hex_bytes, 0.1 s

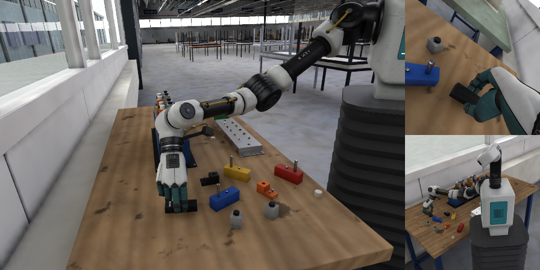R -73 419 558, 0 100 0, 8 0 -100, 23, tips 15 29 124, 23 67 125, 6 67 125, -10 40 62, -21 39 56. Base. Camera 1327, -1 37 93, 100 4 0

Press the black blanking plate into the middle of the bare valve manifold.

7EF7B37837FD81C8B8E9C8027ED81A8008008007FC80C80C8017FF7EB800800800800800800
